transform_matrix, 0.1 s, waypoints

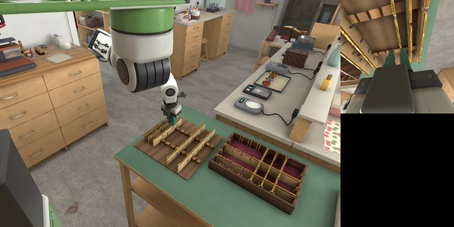R 592 295 917, 16 8 -98, -42 91 0, 18. Base. Camera 151 -481 1616, 39 71 -59, 89 -45 4
matrix: -0.892 -0.423 0.162 0.592 -0.416 0.906 0.076 0.295 -0.179 0.001 -0.984 0.917; gripper: 0.018
base: 0.000 0.000 0.000

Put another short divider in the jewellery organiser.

matrix: -0.891 -0.424 0.165 0.587 -0.416 0.906 0.080 0.304 -0.183 0.003 -0.983 0.915
